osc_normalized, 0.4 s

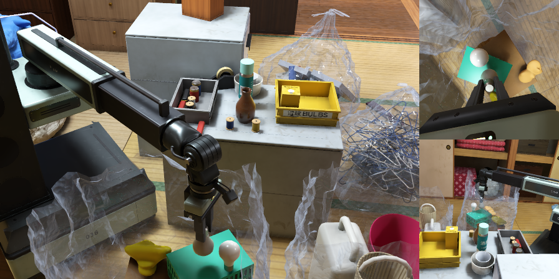R 138 -750 492, 1 0 -100, -90 -44 -1, 27. Camera -307 -1369 1343, 48 65 -59, 80 -60 0

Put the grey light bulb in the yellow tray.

[0.001, 0.000, 0.252, 0.000, 0.000, 0.000, 0.54]
